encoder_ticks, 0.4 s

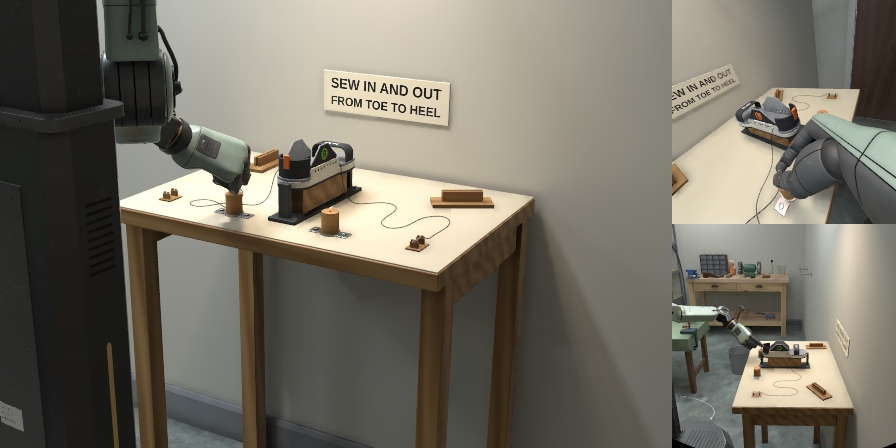R joints -45 -19 98 -53 -65 151, 452 136 878, 65 35 -67, 36 -92 -12, 0, tips 19 46 149, 23 64 150, 8 53 80, -14 50 71. Torso joints 817. Base. Camera -889 -977 1380, 79 52 -33, 55 -83 1
1532,1837,3162,1444,1313,3763,0,19,46,149,23,64,150,8,53,80,-14,50,71,817,0,0,2048

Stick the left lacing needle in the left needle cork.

1532,1841,3140,1438,1324,3779,0,21,58,145,24,53,146,8,54,77,-14,51,68,817,0,0,2048
